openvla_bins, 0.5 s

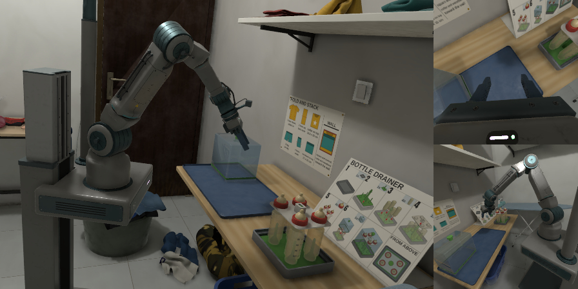R 117 0 1348, 47 86 20, -10 28 -95, 65. Base. Camera 625, 12 -95 -29

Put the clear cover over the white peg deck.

112 96 218 126 131 127 150 128 128 128
